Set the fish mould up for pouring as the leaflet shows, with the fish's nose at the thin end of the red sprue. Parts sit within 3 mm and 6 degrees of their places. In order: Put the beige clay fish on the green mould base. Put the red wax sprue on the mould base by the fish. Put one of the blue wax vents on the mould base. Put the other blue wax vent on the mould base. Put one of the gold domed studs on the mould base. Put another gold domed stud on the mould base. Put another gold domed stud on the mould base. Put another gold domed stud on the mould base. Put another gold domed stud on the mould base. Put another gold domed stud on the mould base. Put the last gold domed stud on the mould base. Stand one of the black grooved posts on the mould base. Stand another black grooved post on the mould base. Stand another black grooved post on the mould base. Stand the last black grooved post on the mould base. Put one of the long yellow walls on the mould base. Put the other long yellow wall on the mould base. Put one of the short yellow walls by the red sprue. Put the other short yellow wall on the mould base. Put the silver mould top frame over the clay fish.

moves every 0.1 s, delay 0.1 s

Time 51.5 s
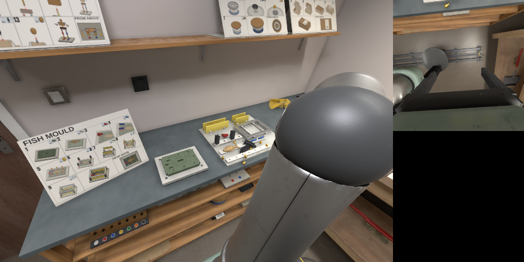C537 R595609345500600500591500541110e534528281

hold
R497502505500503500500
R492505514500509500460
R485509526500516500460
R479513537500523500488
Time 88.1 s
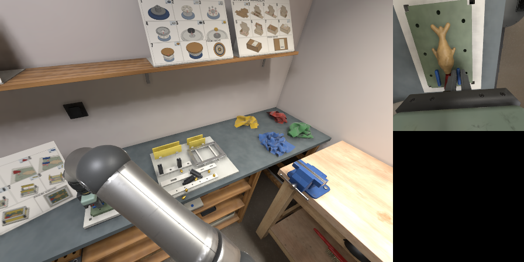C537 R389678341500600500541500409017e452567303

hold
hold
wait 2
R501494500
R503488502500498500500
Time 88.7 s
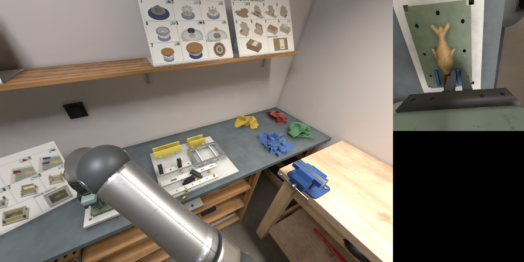C537 R389678341500600500541500409013e453566302

R510482506500494499500
R520480512500488499513
R534482519501481498500
R545485526502475498500e530479514
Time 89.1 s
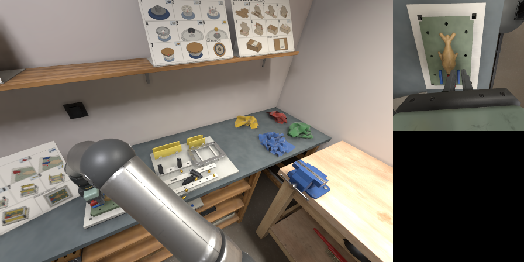C537 R394671344501600500550500413026e457562303

R551489530502471498500e534479516
R554491532503469497500e534481515
R555493532503468497500e534482513
R555493533503467498500
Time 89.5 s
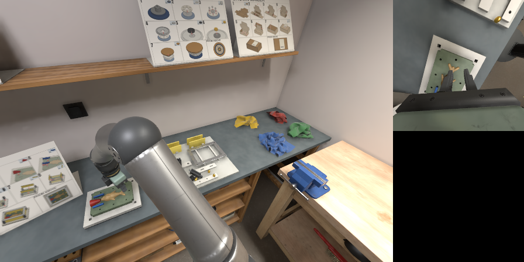C537 R419665358503600506585501448026e475550311

R555495533503467499500
R555496533503468499500
R555498533504468499500
R554499532504467499500
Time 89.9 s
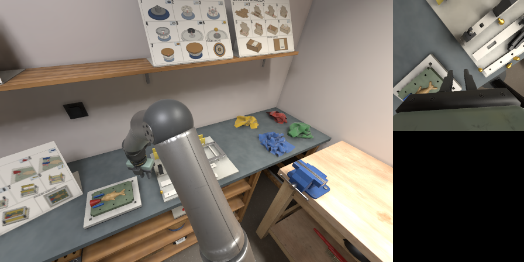C537 R444663373500599512600501495026e492545316

R554500532503467500500
R553502532503468501500
R549507529503471501500
R541512524503475501500
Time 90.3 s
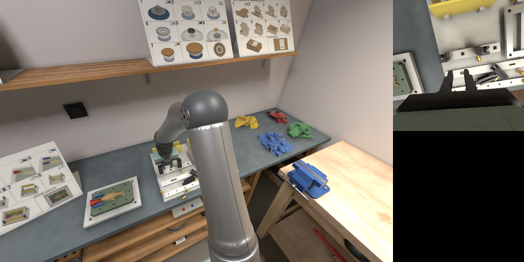C537 R467664387492598516590500543026e510545324

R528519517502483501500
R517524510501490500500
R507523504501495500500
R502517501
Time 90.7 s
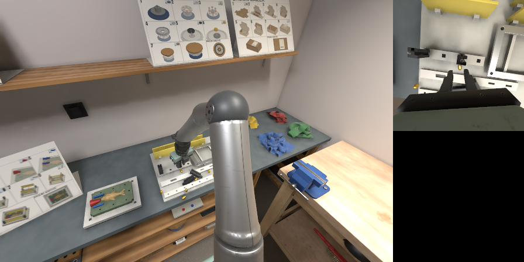C537 R478673393487598516578500563026e518550331

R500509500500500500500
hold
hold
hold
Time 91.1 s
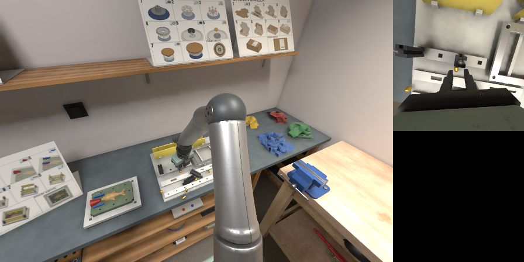C537 R479676394487598516577500563026e517551333

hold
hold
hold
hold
